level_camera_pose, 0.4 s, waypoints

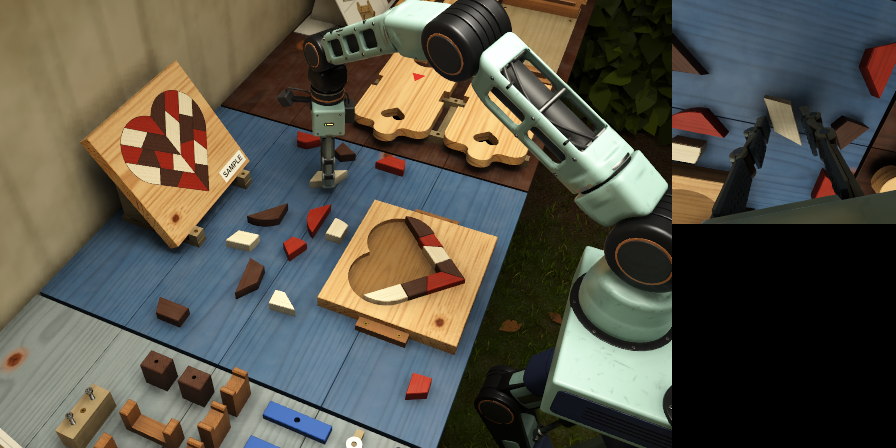R -11 901 1045, 0 100 0, -7 0 100, 44. Base. Camera 1735, 1 71 70, 100 -1 0
R497725511500600500493500600044 B500500500

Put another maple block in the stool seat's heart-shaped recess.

R497725511500600500493500600025
